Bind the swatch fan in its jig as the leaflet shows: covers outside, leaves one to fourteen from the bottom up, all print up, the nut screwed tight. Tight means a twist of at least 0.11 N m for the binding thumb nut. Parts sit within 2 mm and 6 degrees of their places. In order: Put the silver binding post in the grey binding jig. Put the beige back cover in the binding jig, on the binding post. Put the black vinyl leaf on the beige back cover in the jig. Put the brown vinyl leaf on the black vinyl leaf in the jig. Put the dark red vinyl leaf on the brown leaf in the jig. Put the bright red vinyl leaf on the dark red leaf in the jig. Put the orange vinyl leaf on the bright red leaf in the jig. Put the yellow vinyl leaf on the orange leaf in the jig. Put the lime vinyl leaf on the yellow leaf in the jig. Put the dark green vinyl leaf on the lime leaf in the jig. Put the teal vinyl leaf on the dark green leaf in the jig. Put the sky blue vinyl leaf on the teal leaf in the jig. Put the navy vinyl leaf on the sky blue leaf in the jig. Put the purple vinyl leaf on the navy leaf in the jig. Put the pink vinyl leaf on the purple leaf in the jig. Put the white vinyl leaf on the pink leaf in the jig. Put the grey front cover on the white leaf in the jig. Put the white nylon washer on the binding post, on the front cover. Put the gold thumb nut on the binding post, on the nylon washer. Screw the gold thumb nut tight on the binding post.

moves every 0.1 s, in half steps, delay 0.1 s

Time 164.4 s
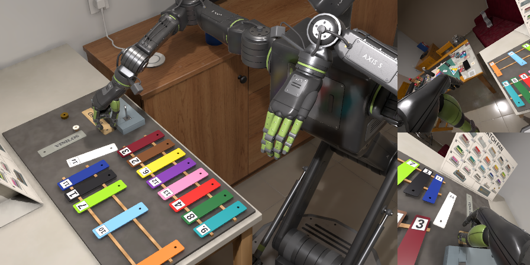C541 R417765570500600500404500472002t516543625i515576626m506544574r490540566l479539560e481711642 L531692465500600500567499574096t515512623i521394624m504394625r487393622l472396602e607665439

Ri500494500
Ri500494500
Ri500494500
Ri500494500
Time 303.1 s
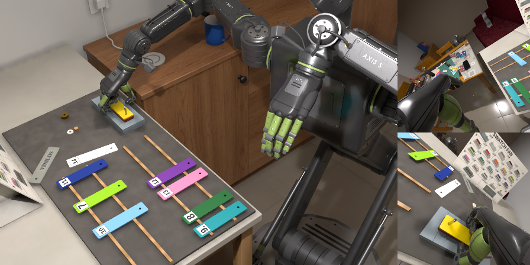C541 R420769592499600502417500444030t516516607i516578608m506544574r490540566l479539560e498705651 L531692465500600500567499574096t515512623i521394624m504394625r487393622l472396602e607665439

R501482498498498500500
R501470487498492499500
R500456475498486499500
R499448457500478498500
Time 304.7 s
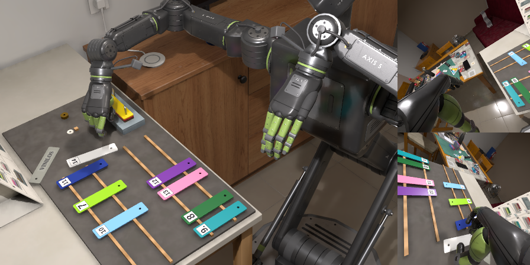C541 R419753547500600500488500401030t516516607i516578608m506544574r490540566l479539560e467710628 L531692465500600500567499574096t515512623i521394624m504394625r487393622l472396602e607666439

R501502432500464500500
R502508434500464500500
R502516434500464500500
R502522434500462500500e465504428
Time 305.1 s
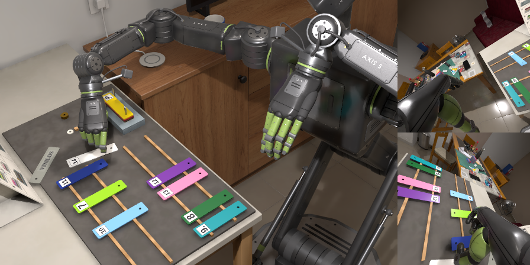C541 R419756532500600500516500401030t516516607i516578608m506544574r490540566l479539560e457712613 L531692465501600500567499574096t515512623i521394624m504394625r487393622l472396602e607666439

R502526434500462500500
R500526434498464500500
R502530435500464500500
R503528437500466500500
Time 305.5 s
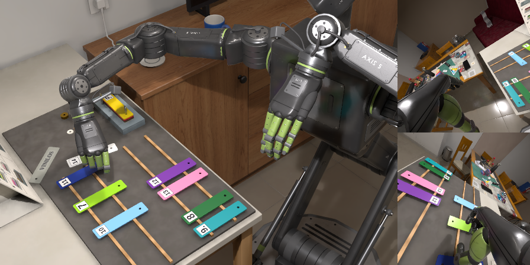C541 R418762517501600500543500410030t516516607i516578608m506544574r490540566l479539560e451714595 L531692465501600500567499574096t515512623i521394624m504394625r487393622l472396602e607665439

R502524442500468502500
R501516456500476502500
R503508472500486500500
R503502487498494500500
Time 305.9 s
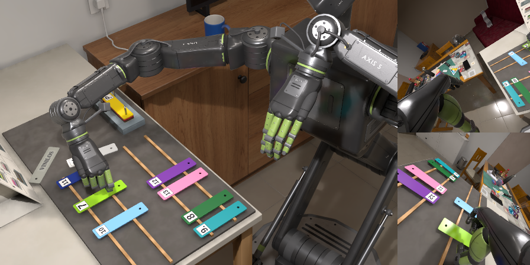C541 R418767507500600500559500419030t516516607i516578608m506544574r490540566l479539560e450717580 L531693465501600500567499574096t515512623i521394624m504394625r487393622l472396602e607665439

hold
hold
hold
hold
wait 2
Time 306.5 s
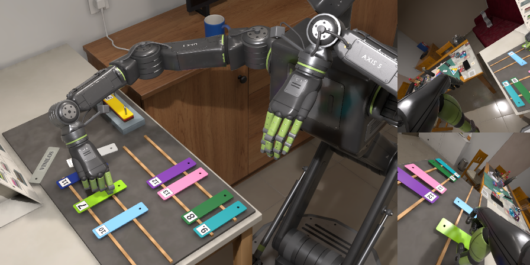C541 R418767507500600499559500420030t516516607i516578608m506544574r490540566l479539560e450717580 L531692465501600500567499574096t515512623i521394624m504394625r487393622l472396602e607665439

R505496503
hold
hold
R502498500
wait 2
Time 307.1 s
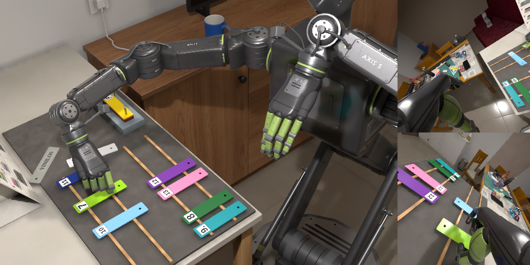C541 R418767507500600499559500419030t516516607i516578608m506544574r490540566l479539560e450717580 L531692465501600500567499574096t515512623i521394624m504394625r487393622l472396602e607665439

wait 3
R504508499502498500500
R503520497
R503530495
R501534498
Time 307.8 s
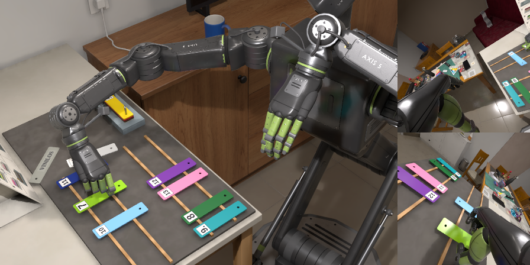C541 R418770507500600500560500420030t516516607i516578608m506544574r490540566l479539560e450719578 L531692465501600500567499574096t515512623i521394624m504394625r487393622l472396602e607665439

R502526500
R504516499
hold
hold
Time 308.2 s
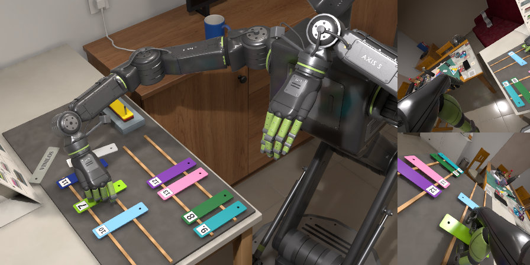C541 R418776506500600500560500420030t516516607i516578608m506544574r490540566l479539560e450721578 L531692465501600500567499574096t515512623i521394624m504394625r487393622l472396602e607665439

hold
Rt500504499i500495500
hold
Rt500505499i500495500
Rt501504500i501495500
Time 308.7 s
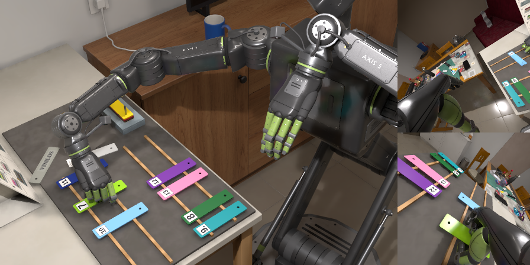C541 R418776506500600500560500420025t516519606i516574608m506544574r490540566l479539560e450721578 L531692465501600500567499574096t515512623i521394624m504394625r487393622l472396602e607665439

Ri501495500
Rt501502500i501495500
Rt500502500i500495500
Rt500498500i500499500
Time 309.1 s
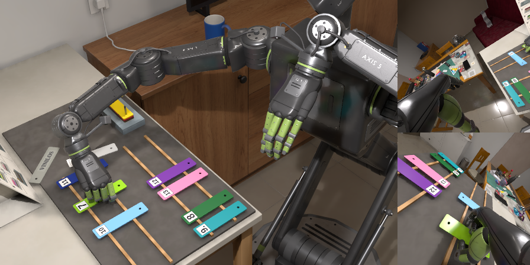C541 R418776506500600500560500420019t517522606i517569608m506544574r490540566l479539560e450721578 L531692465501600500567499574096t515512623i521394624m504394625r487393622l472396602e607665439

Rt500501499i500498498m500500499r500501499l500500499
Rt500502499i501498498m500500497r500500497l501500497
Rt500504499i501495499
Rt500504499m500500497r500500497
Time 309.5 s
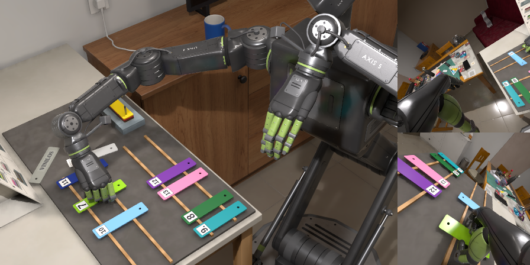C541 R418776506500600500560500420019t517522606i517569607m506544572r490540564l479539558e450721578 L531692465501600500567499574096t515512623i521394624m504394625r487393622l472396602e607665439

Rt500504499i501494499m500500497r500500497l500500498
Rt500505498i501493498m500500497l500500498
Rm500500497r500500497l500500498
Rm500500497r500500497l501501498
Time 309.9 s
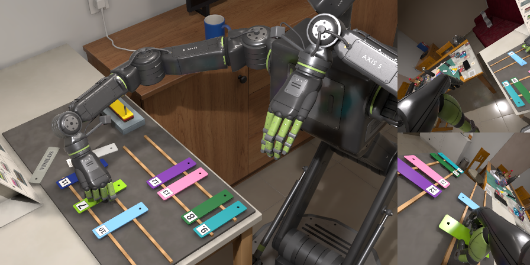C541 R418775506500600500560500420019t517522607i518569608m506544568r490540561l479539555e450721578 L531692465501600500567499574096t515512623i521394624m504394625r487393622l472396602e607665439

hold
Rm500500497r500501498l500501498
hold
R502496501
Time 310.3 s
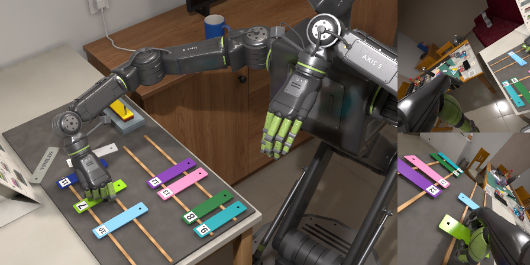C541 R418775506500600500560500420019t517522607i518569608m506544565r490540558l479540553e450721578 L531692465501600500567499574096t515512623i521394624m504394625r487393622l472396602e607665439

R502490501m500501498r500501499l500501499
R502476501500500502500
R503460505500502502500e500478515
R503452520499510502500i501492497r499501499l500501499e496472534
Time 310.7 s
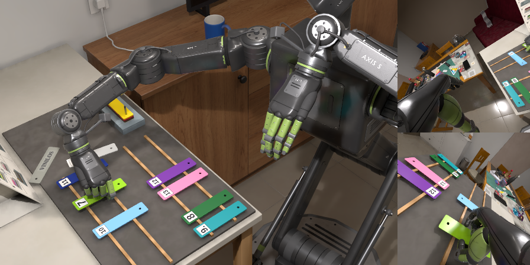C541 R418771507500600501560501420019t517523607i517569608m506545563r490541557l478541552e450718579 L531693465501600500567499574096t515512623i521394624m504394625r487393622l472396602e607665439

R502450539498520500500
R502454555500530500500
R502460565500536500500
R504462571500538500500
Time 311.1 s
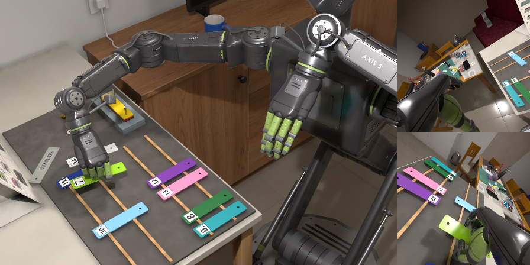C541 R418762518499600500542501409019t517523607i517569608m506545563r490542556l478542551e451714596 L531692465501600500567499574096t515512623i521394624m504394625r487393622l472396602e607665439

R504462571500538500500
R504464571500538500500
R504470571500538500500
R502476572500538500500
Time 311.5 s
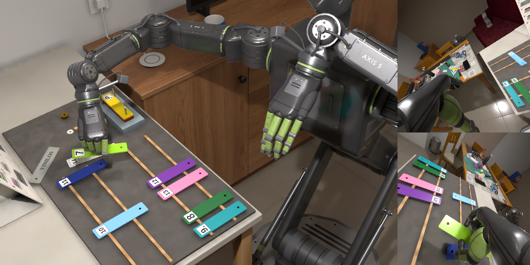C541 R419756532500600501518501402019t517523607i517569608m506545563r490542556l478542551e456712611 L531692465501600500567499574096t515512623i521394624m504394625r487393622l472396602e607665439

R502484572500538500500
R504490571500538500500
R504496573500538500500
R504496573500538500500
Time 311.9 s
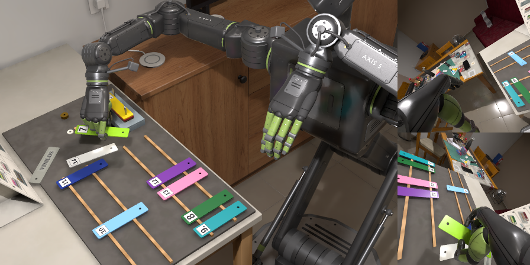C541 R419753548500600500488500401019t517523607i517569608m506545563r490542556l478542551e466710626 L531692465501600500567499574096t515512623i521394624m504394625r487393622l472396602e607666439

R504496573500538500500
R504498571500536500500
R502500572502536500500
R502498572502538501500e552500543
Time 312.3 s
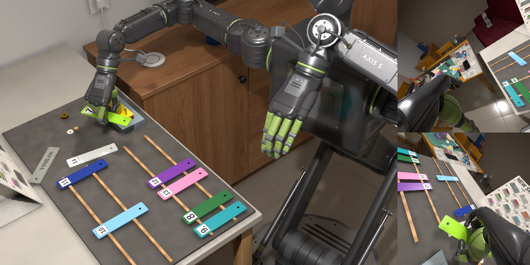C541 R419753564500600500461500408019t517523607i517569608m506545563r490542556l478542551e477709639 L531692465501600500567499574096t515512623i521394624m504394625r487393622l472396602e607666439

R504498571500538502500
R504498571500538500500
R502500572502538500500
R503500567500536502500
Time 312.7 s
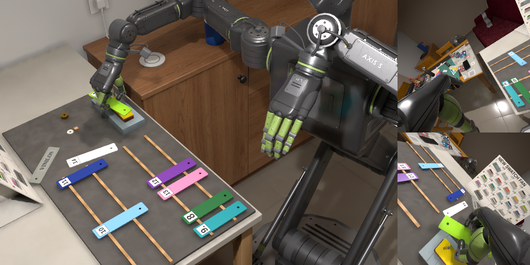C541 R419754582500600501433501426019t517523607i517569608m506545563r490542556l478542551e491707648 L531692465500600500567499574096t515512623i521394624m504394625r487393622l472396602e607665439

R503504559500532502500
R503506545500524500500
R501506527500514500500
R501506510502506500500
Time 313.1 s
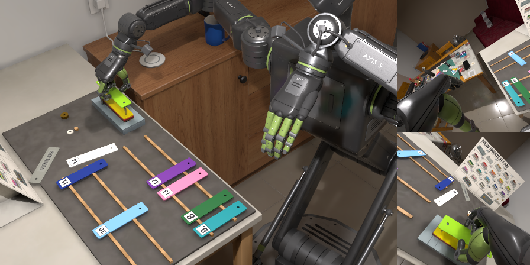C541 R420755592500600500421500439019t517523607i517569608m506545563r490542556l478542551e498706651 L532692465500600500567499574096t515512623i521394624m504394625r487393622l472396602e607665439

R500502502
hold
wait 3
R501498498
R499498496
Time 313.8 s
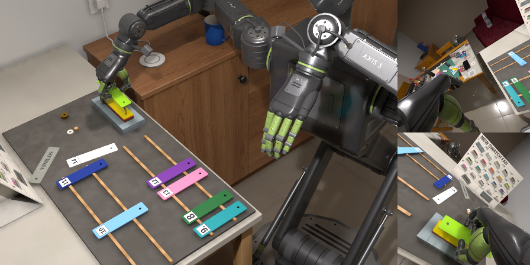C541 R420756593500600501420501440019t517523607i517569608m506545563r490542556l478542551e499706652 L531692465500600500567499574096t515512623i521394624m504394625r487393622l472396602e607665439

hold
hold
hold
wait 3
R504502499496502501500
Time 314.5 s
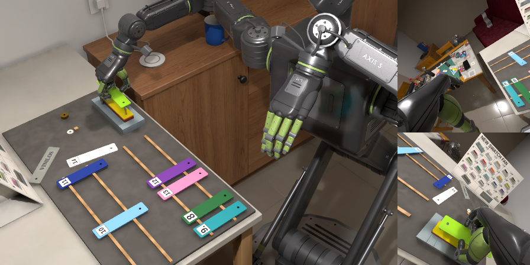C541 R419756592500600501420501440019t517523607i517569608m506545563r490542556l478542551e498706652 L531692465500600500567499574096t515512623i521394624m504394625r487393622l472396602e607665439

R504506499492502500500
R504508499
R502508500
R502510500
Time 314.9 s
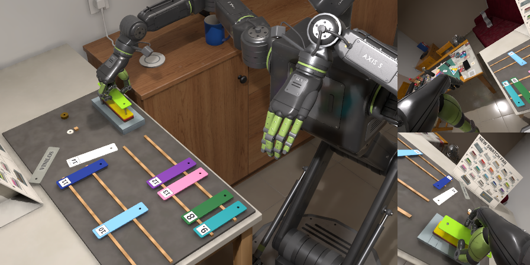C541 R420758592500600497420498440019t517523607i517569608m506545563r490542556l478542551e499706652 L531692465500600500567499574096t515512623i521394624m504394625r487393622l472396602e607665439

R501512498
R503512497
R503510497
R502506500
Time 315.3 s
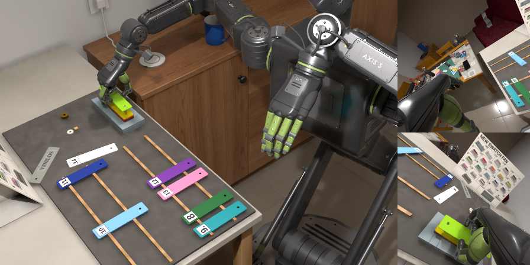C541 R420761592500600497420499441019t517523607i517569608m506545563r490542556l478542551e499706652 L531692465500600500567499574096t515512623i521394624m504394625r487393622l472396602e607665439

R500504500
R500508500
R501514498e498510500
R501522498
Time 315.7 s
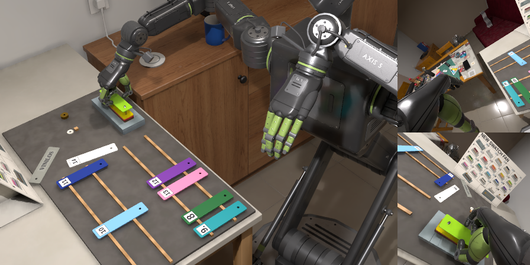C541 R420763592500600497420499441019t517523607i517569608m506545563r490542556l478542551e499706652 L531692465500600500567499574096t515512623i521394624m504394625r487393622l472396602e607665439

R501524498
R504522499
R501510498
R501504498
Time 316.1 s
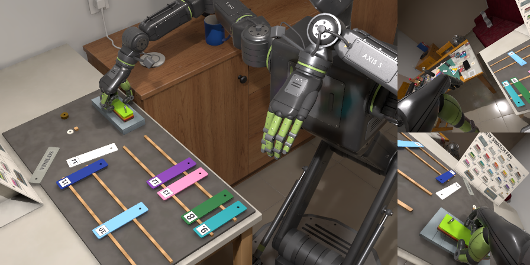C541 R420768592500600497420499441019t517523607i517569608m506545563r490542556l478542551e499707652 L531692465500600500567499574096t515512623i521394624m504394625r487393622l472396602e607665439

hold
hold
hold
hold
hold
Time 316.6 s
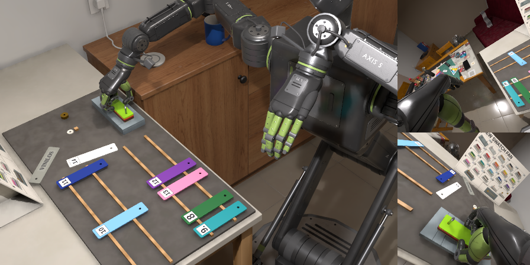C541 R420768592500600497420499441019t517523607i517569608m506545563r490542556l478542551e499707652 L531692465500600500567499574096t515512623i521394624m504394625r487393622l472396602e607665439

Rt500502499i501496499
Rt500500499i500499500
Rt500498500i500502500
Rt499495501i499505500
Rt499492501i499510499m500499503r500499502l500499501
Rt499495500m500499507r501497503l501498505
